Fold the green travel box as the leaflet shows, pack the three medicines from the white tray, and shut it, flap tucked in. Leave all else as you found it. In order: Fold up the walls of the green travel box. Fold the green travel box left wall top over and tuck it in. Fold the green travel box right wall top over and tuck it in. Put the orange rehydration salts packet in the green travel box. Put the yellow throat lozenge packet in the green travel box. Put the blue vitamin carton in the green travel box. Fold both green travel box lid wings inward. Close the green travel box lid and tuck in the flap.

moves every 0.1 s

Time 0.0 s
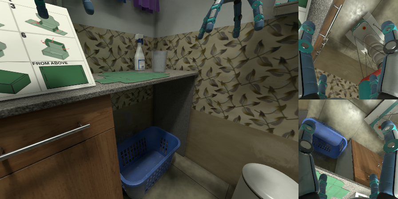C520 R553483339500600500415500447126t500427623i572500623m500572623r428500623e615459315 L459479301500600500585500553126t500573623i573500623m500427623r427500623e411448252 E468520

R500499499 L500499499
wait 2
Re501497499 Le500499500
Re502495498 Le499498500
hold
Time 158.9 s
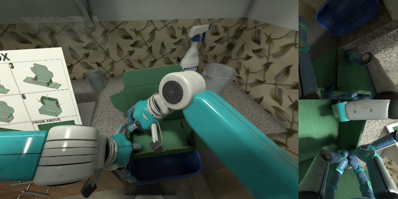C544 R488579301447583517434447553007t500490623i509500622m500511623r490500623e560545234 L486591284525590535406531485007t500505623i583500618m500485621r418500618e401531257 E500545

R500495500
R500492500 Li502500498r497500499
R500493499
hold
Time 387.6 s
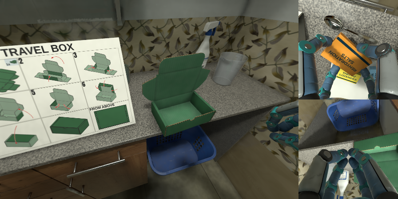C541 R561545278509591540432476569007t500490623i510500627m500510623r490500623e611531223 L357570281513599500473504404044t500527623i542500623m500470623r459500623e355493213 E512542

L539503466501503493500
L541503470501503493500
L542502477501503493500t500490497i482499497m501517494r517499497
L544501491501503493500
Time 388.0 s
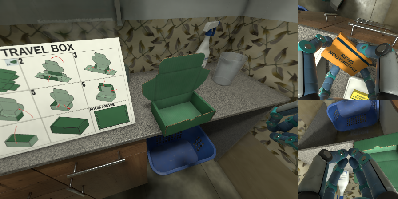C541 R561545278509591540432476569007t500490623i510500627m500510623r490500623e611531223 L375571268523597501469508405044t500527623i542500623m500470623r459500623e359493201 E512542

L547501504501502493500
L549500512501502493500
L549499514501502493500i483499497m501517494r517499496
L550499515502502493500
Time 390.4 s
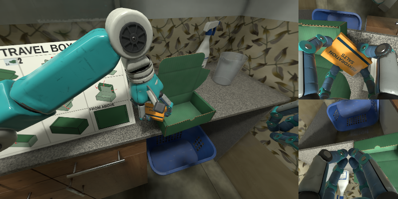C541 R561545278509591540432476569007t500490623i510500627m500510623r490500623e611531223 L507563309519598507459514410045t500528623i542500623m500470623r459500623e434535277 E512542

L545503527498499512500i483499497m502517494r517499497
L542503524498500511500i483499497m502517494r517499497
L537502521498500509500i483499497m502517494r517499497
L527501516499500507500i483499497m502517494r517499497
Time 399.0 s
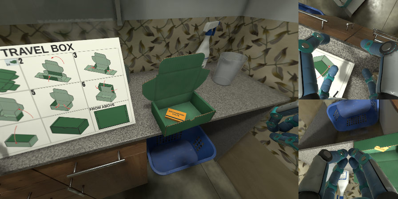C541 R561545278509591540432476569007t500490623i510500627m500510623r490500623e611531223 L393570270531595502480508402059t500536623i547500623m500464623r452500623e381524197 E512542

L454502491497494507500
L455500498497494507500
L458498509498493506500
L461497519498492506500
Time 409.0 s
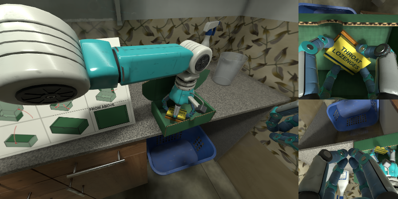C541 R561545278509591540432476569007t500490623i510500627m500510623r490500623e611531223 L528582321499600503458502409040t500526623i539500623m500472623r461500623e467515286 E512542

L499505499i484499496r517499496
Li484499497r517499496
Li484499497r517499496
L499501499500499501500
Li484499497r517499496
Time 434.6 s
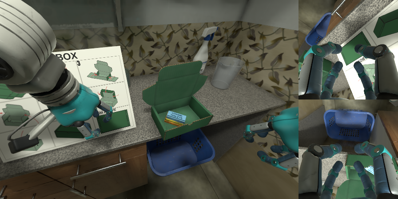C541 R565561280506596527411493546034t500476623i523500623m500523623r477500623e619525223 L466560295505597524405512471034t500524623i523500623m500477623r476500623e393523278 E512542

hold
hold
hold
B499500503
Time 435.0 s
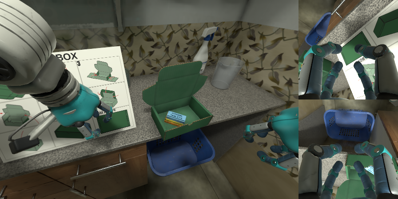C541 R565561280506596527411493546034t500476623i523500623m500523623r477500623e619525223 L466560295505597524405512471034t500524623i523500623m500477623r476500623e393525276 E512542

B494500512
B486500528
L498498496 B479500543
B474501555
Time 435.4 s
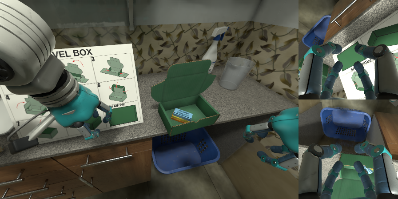C541 R565561280506596527411493546034t500476623i523500623m500523623r477500623e619525223 L466560294505597524405512471034t500524623i523500623m500477623r476500623e394525279 E512542

R499499499 B469501567
B466501580
R499499501 L499499500 B464502587
B465503589
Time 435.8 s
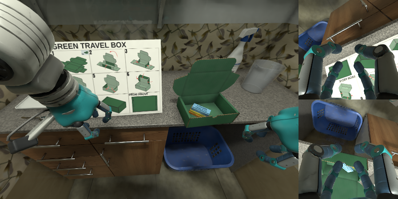C541 R565561280506596527411493546034t500476623i523500623m500523623r477500623e619525223 L466560295505597524405512471034t500524623i523500623m500477623r476500623e395524281 E512542

R500498499500499500500 L500499499 B467504590
B470505587
B474505580
B481506566
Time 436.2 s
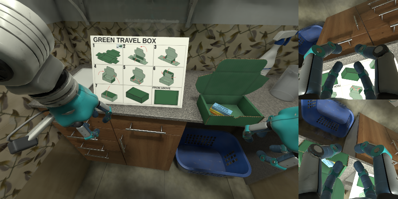C541 R565561280506596527411493545034t500476623i523500623m500523623r477500623e619525223 L466560295505597524405512471034t500524623i523500623m500477623r476500623e393524276 E512542

B489508547
R500500502 B494508525
R501500501500501500500 L501500502 B495507502
L503498499 B493508482
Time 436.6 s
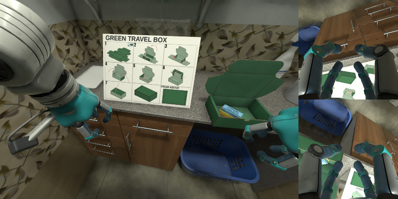C542 R565561280506596527411493546034t500476623i523500623m500523623r477500623e618524224 L466561294505597524405512471034t500524623i523500623m500477623r476500623e392524275 E512542

B490508466
R499498497 L499498498500501500500 B487506457
R500499499 B485505448
L501499501 B484504438
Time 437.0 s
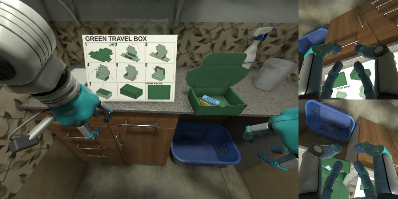C541 R565561279506596527411493546034t500476623i523500623m500523623r477500623e619525227 L466560295505597524405512472034t500524623i523500623m500477623r476500623e392524274 E512542

R501499499 B483503433
B483501431
B483499427
B484498425
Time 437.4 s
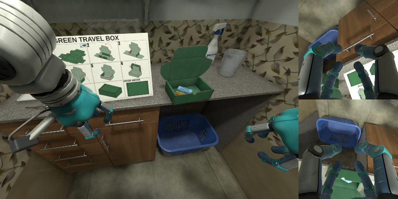C541 R565561280506596527411493546034t500476623i523500623m500523623r477500623e619525227 L466560295505597524405512472034t500524623i523500623m500477623r476500623e392524275 E512542

L501499500 B485496427
B487494435
B489493443
B491492452
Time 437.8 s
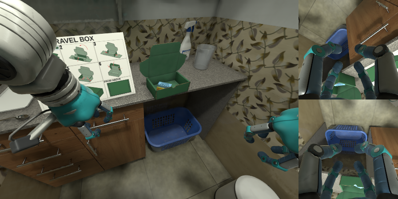C541 R565561280506596527411493546034t500476623i523500623m500523623r477500623e619525225 L467560295505597524405512472034t500524623i523500623m500477623r476500623e393525276 E512542

B494491464
B498490477
L499499500 B506489488
R499499501 L499499500 B517489496
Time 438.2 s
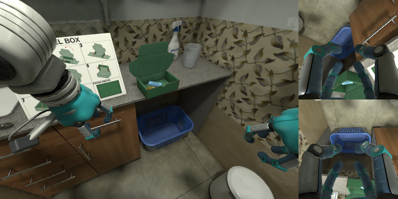C541 R565561280506596527411493546034t500476623i523500623m500523623r477500623e619525224 L467560295505597524405512472034t500524623i523500623m500477623r476500623e393525275 E512542

B529490511
B541492521
B550493522
B557494522
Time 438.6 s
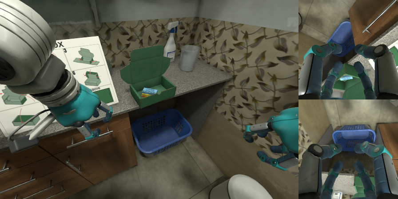C541 R565561280506596527411493546034t500476623i523500623m500523623r477500623e618525220 L466560295505597524405512472034t500524623i523500623m500477623r476500623e393524274 E512542

B562495522
L500499500 B564496522
B565497522
B562498522
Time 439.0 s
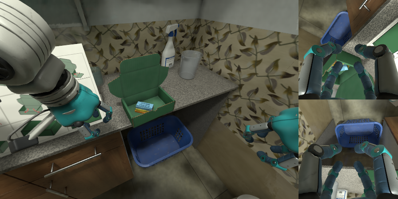C542 R565561280506596527411493546034t500476623i523500623m500523623r477500623e618525220 L466560295505597524405512472034t500524623i523500623m500477623r476500623e392524273 E512542

B557499522
B549500522
B538500520
B527501516
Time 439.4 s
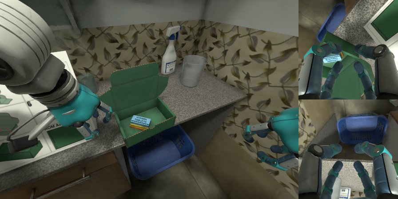C542 R565561279506596527411493546034t500476623i523500623m500523623r477500623e618525221 L466560294505597523405512472034t500524623i523500623m500477623r476500623e393524274 E512542

B515501515
B506501516
B503502522
B502502535
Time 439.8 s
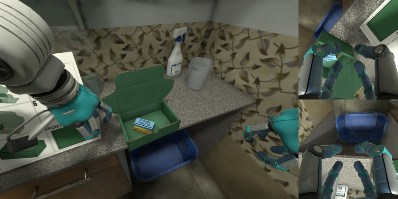C541 R565561280506596527411493546034t500476623i523500623m500523623r477500623e619525222 L466560295505597524405512472034t500524623i523500623m500477623r476500623e394524278 E512542

L499500501500499500500 B503503548
R499499502 B504504559
B505505566
B505506568
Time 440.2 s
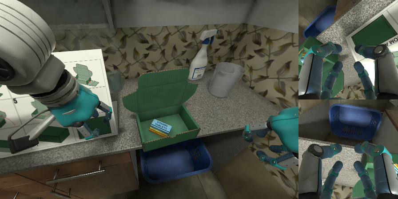C541 R565561280506596527411493546034t500476623i523500623m500523623r477500623e618525220 L466560295505597524405512471034t500524623i523500623m500477623r476500623e394524279 E512542

L500498499 B505508563
B505510557
B504512544
B502514528
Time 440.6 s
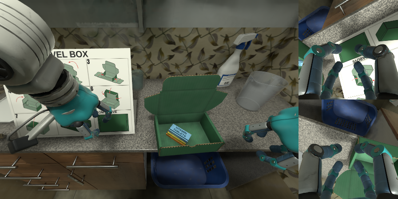C542 R565561280506596527411493546034t500476623i523500623m500523623r477500623e618525221 L466560294505597524405512471034t500524623i523500623m500477623r476500623e393524277 E512542

B500515512
R501499497 L501499499
hold
R500498499
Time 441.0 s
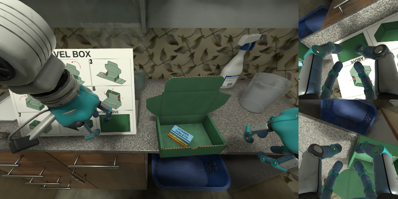C541 R565561280506596527411493546034t500476623i523500623m500523623r477500623e619525223 L466560295505597524405512471034t500524623i523500623m500477623r476500623e393524277 E512542

hold
hold
hold
R500499499
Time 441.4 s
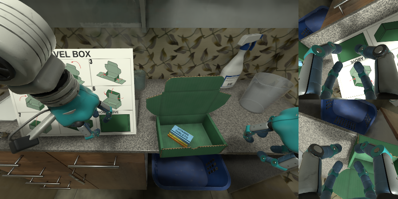C541 R565561280506596527411493546034t500476623i523500623m500523623r477500623e619525223 L466560295505597524405512471034t500524623i523500623m500477623r476500623e393524276 E512542

hold
hold
B500500500 E491496
E468484
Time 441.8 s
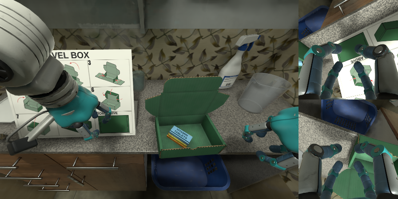C541 R564561281506596527410493544034t500476623i523500623m500523623r477500623e619525225 L465561294505597524406512469034t500524623i523500623m500477623r476500623e392525274 E511541

E439469
R499498499 E418459
E418459
L500499499 E440470
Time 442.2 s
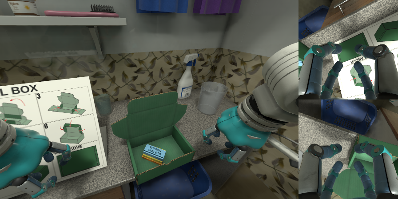C532 R544565297497596528401493513034t500476623i523500623m500523623r477500623e614528262 L446564278497597524420512441034t500524623i523500623m500477623r476500623e383528236 E492532

hold
hold
hold
hold
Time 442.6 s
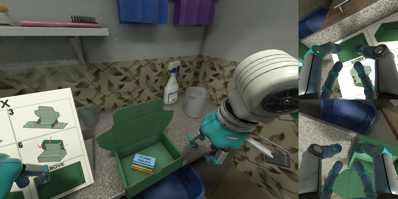C529 R539566300495596527400493506034t500476623i523500623m500523623r477500623e611529270 L442565273495597524425512435034t500524623i523500623m500477623r476500623e383529227 E488530

hold
hold
hold
Re497508492
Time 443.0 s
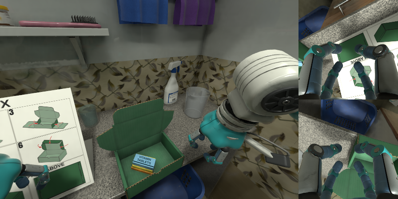C529 R539565300495596527400493505034t500476623i523500623m500523623r477500623e611529270 L442565273495597524425512435034t500524623i523500623m500477623r476500623e383529226 E488530

Re492518482
Re487523476
Re485523475
Re485519477
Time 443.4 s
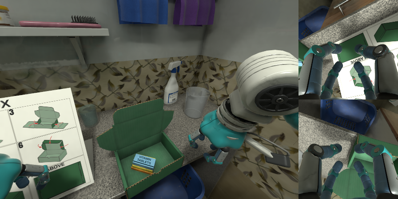C529 R539566300494596527400493506034t500476623i523500623m500523623r477500623e605538261 L442565273495597524425512435034t500524623i523500623m500477623r476500623e383529226 E488530

R501499499
L500499500
hold
hold
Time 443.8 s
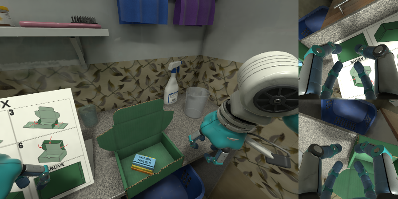C529 R539566300495596527400493506034t500476623i523500623m500523623r477500623e603540258 L442565273495597524425512435034t500524623i523500623m500477623r476500623e383529226 E488530

hold
R497496507500492500500 L505496507500507500500
R494494514499485501500 L511493514500514500500
R494494517499483501500 L513492518501517500500
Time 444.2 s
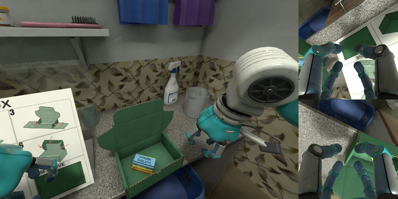C529 R537565304490596525401492491034t500476623i523500623m500523623r477500623e604538262 L446564277498597524417512446034t500524623i523500623m500477623r476500623e384528230 E488530

R494494516499482500500e501492515 L512493517501517500500
R494493515500482500500e500492516 L512493516501517500500
R493493515500482501500 L513492516500517499500
R494494516499482501500 L513492517500517499500
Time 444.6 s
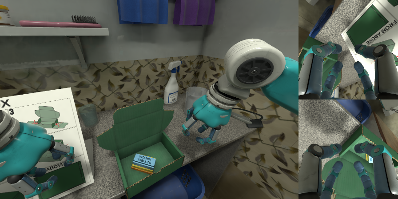C529 R534562311483596521407492464034t500476623i523500623m500523623r477500623e605534269 L451561285505597524406513469034t500524623i523500623m500477623r476500623e385524238 E488530

R494494517499483501500 L512492517501517500500
R493493516499483501500 L512493516501517500500
R493493515499482500500 L512492516500517500500
R494493516500483500500 L512492516500516500500
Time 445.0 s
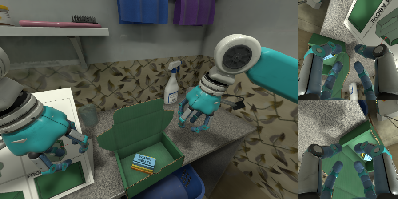C529 R531560318478597514420491441034t500476623i523500623m500523623r477500623e604528277 L457558292511597523401513495034t500524623i523500623m500477623r476500623e387519246 E488530

R494493516500483501500 L513492517501516499500
R494494515499482501500 L512493517501517499500
R493494515499482500500 L512492517501517500500
R493493516499483500500 L512492516501517500500
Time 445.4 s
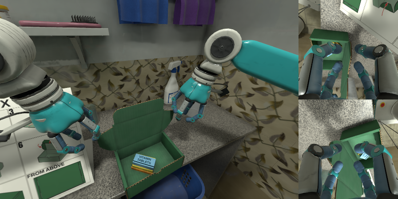C529 R528558325475597506439489422034t500476623i523500623m500523623r477500623e602523284 L462555300517596520403513520034t500524623i523500623m500477623r476500623e390515253 E488530

R493493516499483501500 L512493515500516500500
R494494515500482501500 L507495509500509500500
R494494515500482501500
R493493515500483500500
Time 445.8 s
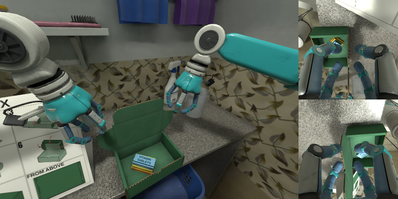C529 R525555332473596498462488408034t500476623i523500623m500523623r477500623e598518290 L465554303519596518406513532034t500524623i523500623m500477623r476500623e392512257 E488530

R493493514500484500500
R496495509500490500500
hold
hold
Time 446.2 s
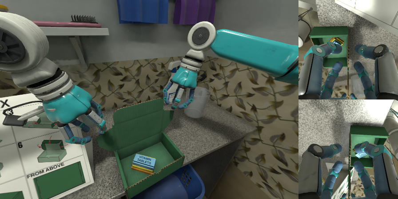C529 R524554336474596495473488404034t500476623i523500623m500523623r477500623e594514294 L465554303519596518406513531034t500524623i523500623m500477623r476500623e392512257 E488530

R501499498500500500500
hold
R500500499 L500500500
R498507499 L501508503
